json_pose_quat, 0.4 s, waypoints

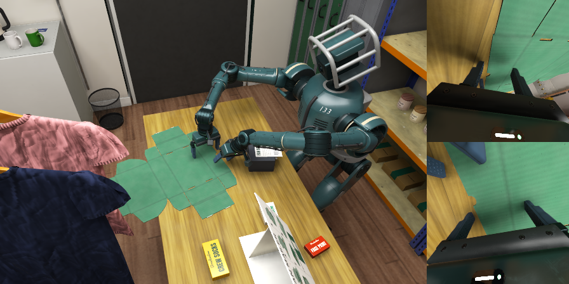R 541 -187 813, 2 0 -100, 100 3 2, 110. L 505 -92 831, 33 -41 -85, 94 4 35, 60. Base. Camera 960 755 1884, -31 -64 -70, -89 45 -2
{"right": {"position": [0.541, -0.187, 0.813], "rotation": [0.010, 0.698, 0.716, 0.007], "gripper": 0.110}, "left": {"position": [0.505, -0.092, 0.831], "rotation": [0.276, 0.692, 0.666, -0.024], "gripper": 0.060}, "base": [0.000, 0.000, 0.000]}

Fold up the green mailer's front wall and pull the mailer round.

{"right": {"position": [0.546, -0.187, 0.799], "rotation": [0.007, 0.697, 0.717, 0.004], "gripper": 0.107}, "left": {"position": [0.507, -0.093, 0.830], "rotation": [0.275, 0.696, 0.663, -0.026]}}
